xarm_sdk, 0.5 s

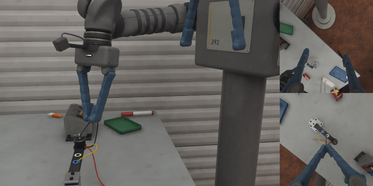R 607 54 977, 16 9 -98, 41 -91 -1, 0. L 373 183 1144, 0 0 -100, -15 99 0, 124. Camera 829 619 1184, -51 -82 -24, -85 53 0
right.set_servo_cartesian([606.9, 53.9, 977.4, -179.1, -10.3, 23.8])
right.set_gripper_position(0)
left.set_servo_cartesian([373.2, 183.4, 1144.2, 179.9, 0.0, -171.4])
left.set_gripper_position(850)

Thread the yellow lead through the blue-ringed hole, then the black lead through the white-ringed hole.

right.set_servo_cartesian([605.1, 55.7, 977.6, -180.0, -3.0, 18.2])
left.set_servo_cartesian([373.2, 183.3, 1144.1, 180.0, 0.0, -171.4])
